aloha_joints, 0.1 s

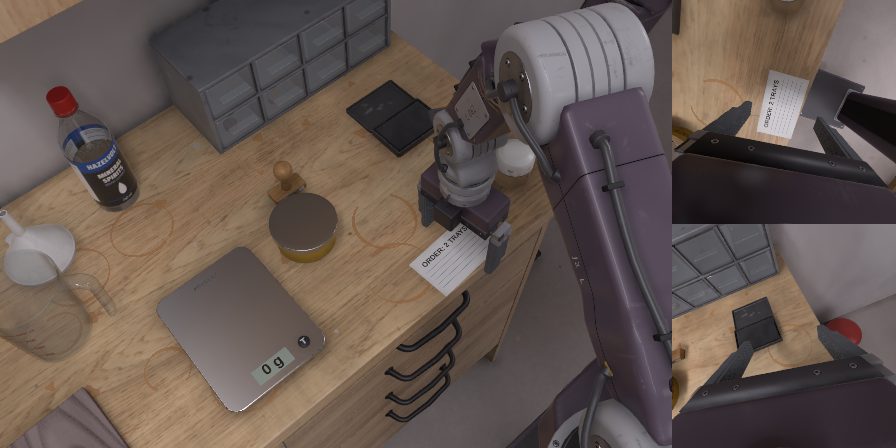R joints -8 57 111 21 -32 -4, 581 -169 997, 68 -10 -73, -17 -98 -3, 110. L joints -25 54 101 8 24 -67, 415 9 965, 0 -6 -100, -99 -10 1, 107. Torso joints 830. Camera 114 416 1794, 45 -29 -84, -63 -77 -7
[-0.428, 0.938, 1.761, 0.143, 0.418, -1.173, 0.97, -0.132, 0.991, 1.935, 0.370, -0.556, -0.077, 1.00, 0.830]

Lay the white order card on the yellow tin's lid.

[-0.436, 1.018, 1.736, 0.168, 0.356, -1.217, 0.97, -0.142, 1.037, 1.924, 0.384, -0.628, -0.090, 1.00, 0.830]
